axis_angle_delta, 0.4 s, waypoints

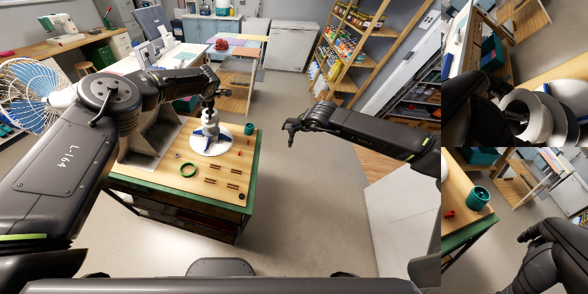R 575 -280 153, 0 0 -100, 100 0 0, 61, tips 13 -11 103, 12 89 104, 6 37 62, -8 34 56, -18 32 50. L 694 47 186, -11 5 -99, -99 -9 11, 59, tips 12 -2 105, 20 -74 105, 5 -72 105, -9 -36 47, -18 -35 43. Base. Head 0 49. Camera 134 -2 590, 66 0 -75, 0 -100 0

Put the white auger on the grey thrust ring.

right position: 0.0 0.0 0.0; rotation: -0.98 -0.13 0.13 0.1; thumb: 0.0 0.0 0.0; index: 0.0 0.0 0.0; middle: 0.0 0.0 0.0; ring: 0.0 0.0 0.0; little: 0.0 0.0 0.0
left position: 0.0 0.1 -3.7; rotation: -0.47 -0.83 0.29 0.1; gripper: 4.4; thumb: 0.1 -1.6 0.0; index: -0.2 1.1 0.0; middle: 0.0 0.4 0.0; ring: 0.0 0.0 0.0; little: 0.0 0.0 0.0
base: 0.0 0.0 0.0
head: 0.1 0.0
